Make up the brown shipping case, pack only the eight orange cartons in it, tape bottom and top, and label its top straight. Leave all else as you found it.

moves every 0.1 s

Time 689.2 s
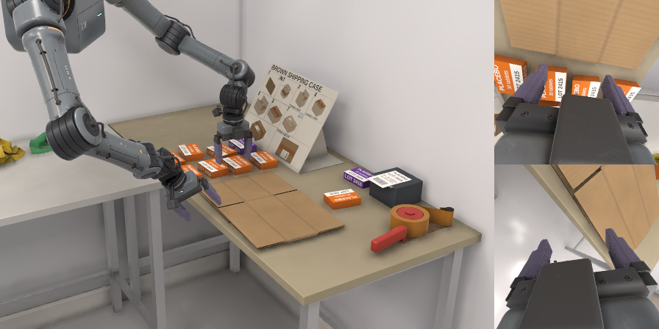C524 R467736686551580532585447498094e404644600 L485731764500600500412500453094e433642813

R517496511490486487500
R515496509491488489500
R513495507492490490500
R510497506494492492500
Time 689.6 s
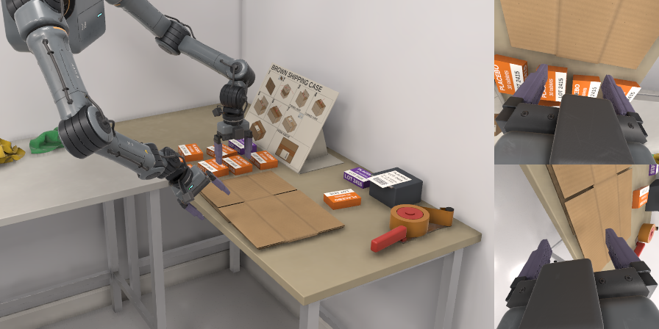C524 R475733691560573533569432525094e409644604 L485731764500600500412500453094e433642813

R507498504495494494500
R505498503497496496500
hold
hold
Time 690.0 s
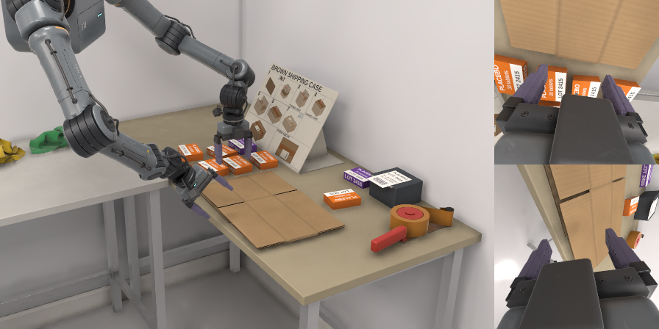C524 R477733692562571533563429533094e411644606 L485731764500600500412500453094e433642813

R500500500500500500500
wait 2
R501501500500500500460 L500508500
R501502500500500500460 L500517500
R501503501500500500460 L500520500
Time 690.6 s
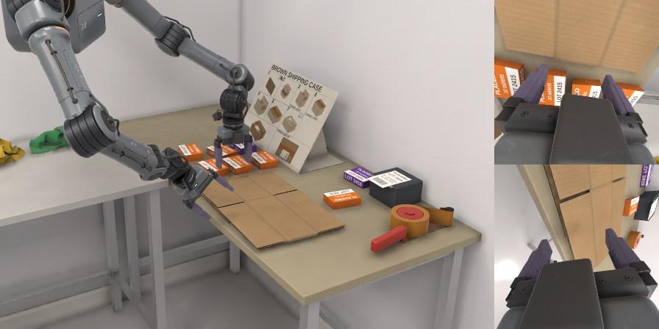C524 R477733693562571533563429533094e411644606 L485736764500600500412500453094e433643812

R502503501 L500519500
R502503501 L500519500
R502503501500500500460 L500519500
R501503501500500500460 L500515500
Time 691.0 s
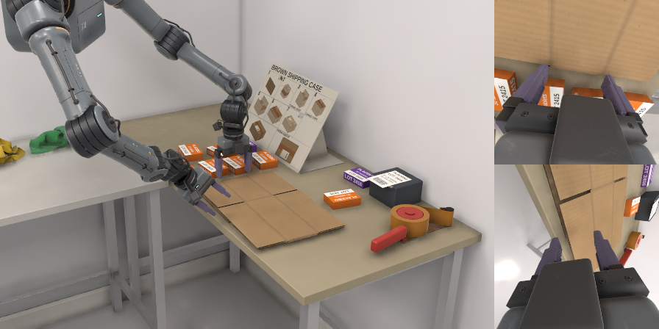C524 R478735693563571533562429533049e412645607 L485745764500600500412500453094e433645809

R501504501500500500467 L500511501
R502508502 L500510500
R503513502 L500509499
R504516501 L500509499
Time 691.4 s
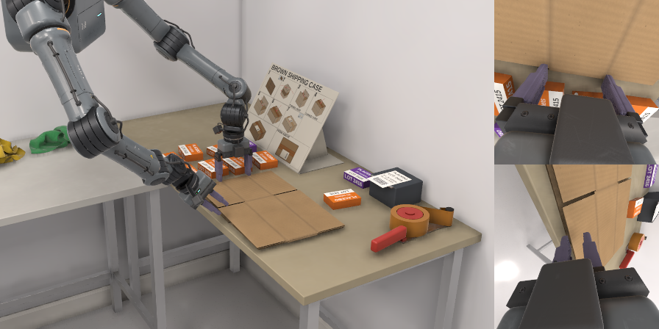C524 R479739694563571533562429533024e412647610 L485747764500600500411500454094e433646808

R504516500
R502510500
hold
hold
hold
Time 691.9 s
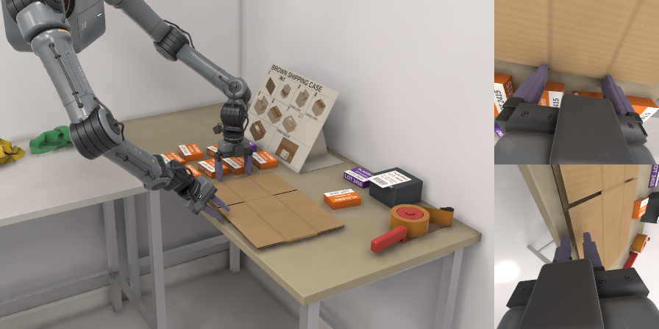C524 R480743695563571533563429533024e412649613 L485747764500600499411500454094e432646808

hold
R501499498
R501499497
hold
R500499498
hold
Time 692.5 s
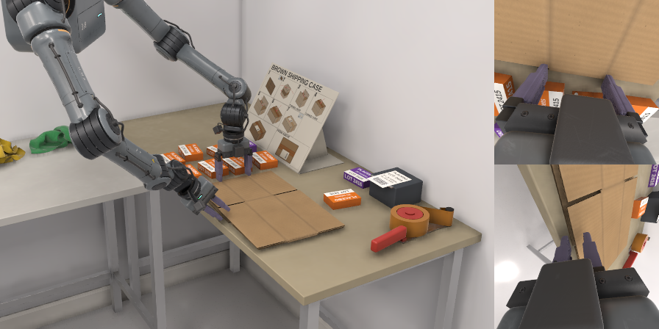C524 R480742694563571533563429533024e412649613 L485747764500600499411500454094e432646808

hold
R502503500
R503507500
R504505501
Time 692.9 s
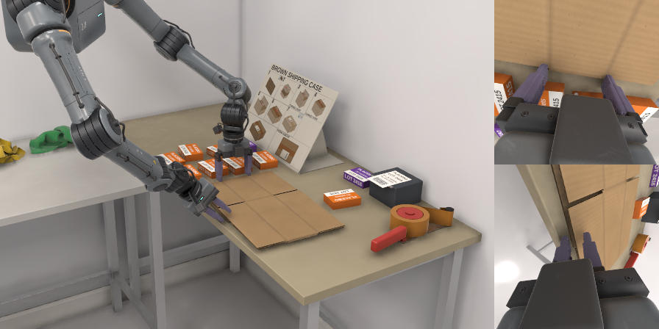C524 R481744695563571533563429533024e412649614 L485747764500600499411500454094e432646808

R505502501
R506500502
R506500503
R507500502
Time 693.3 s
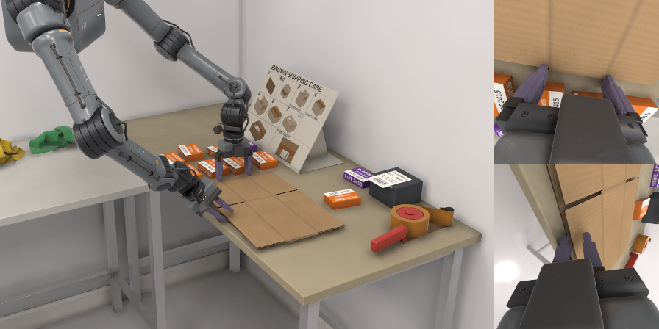C524 R483744696562571533563429533024e413650616 L485747764500600499411500454094e432646808

R506500501
R505500500
hold
R502498500501500497500e502499501
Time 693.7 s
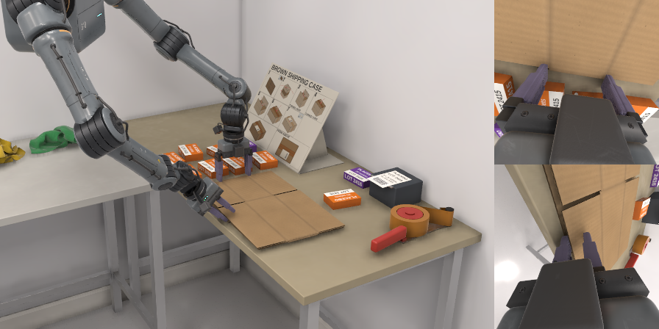C524 R484744696563571533563429533024e414650616 L485747764500600499411500453094e433646808

R502497500502500495500
R501496500503500495500
R500496500503500494500
R500495500504500492500
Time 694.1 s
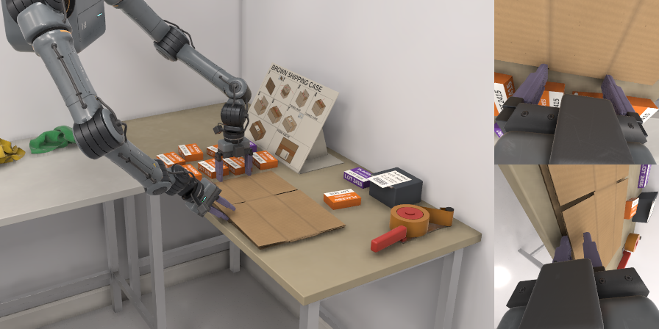C524 R484743696569563536556423530024e413650616 L485747764500600499412500453094e433646808

R500494500506500490500
R500494499506500489500
R500493499506500489500
R500494499506500488500
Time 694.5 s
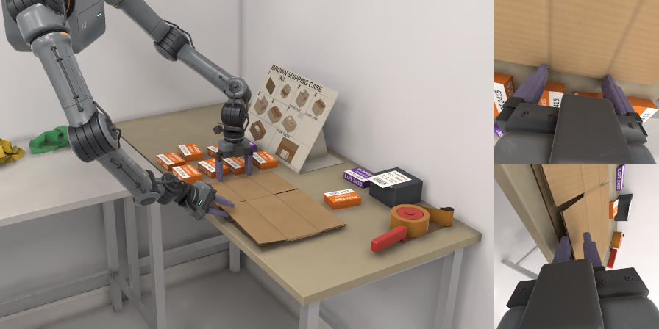C524 R485740696578548541542412522024e409653618 L485747764500600499412500453094e433646808

R500495499506500488500
R499494499506500488500
R499494499506500489500
R501498500505497493500
